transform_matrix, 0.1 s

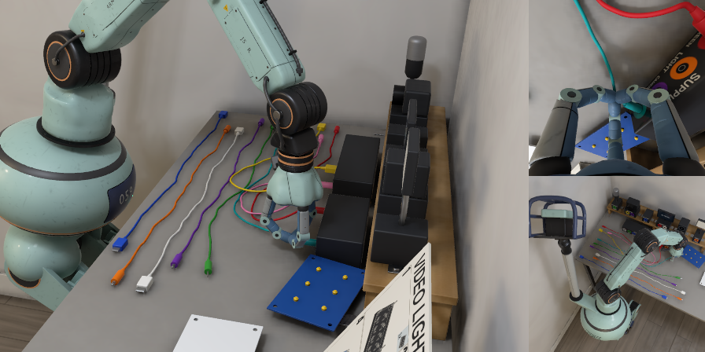R 459 -239 26, 3 0 -100, 100 2 3, 0, tips 0 -8 134, 5 2 134, -7 0 132. Base. Camera 602 -1222 652, -18 88 -45, 98 21 3
matrix: -0.023 0.999 0.032 0.459 1.000 0.023 -0.001 -0.239 -0.002 0.032 -0.999 0.026; gripper: 0.000; thumb: 0.000 -0.008 0.134; index: 0.005 0.002 0.134; middle: -0.007 0.000 0.132
base: 0.000 0.000 0.000

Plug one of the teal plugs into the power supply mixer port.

matrix: -0.023 0.999 0.031 0.458 1.000 0.023 -0.002 -0.239 -0.003 0.031 -1.000 0.027; thumb: 0.000 -0.004 0.127; index: -0.002 -0.001 0.123; middle: 0.001 -0.001 0.123
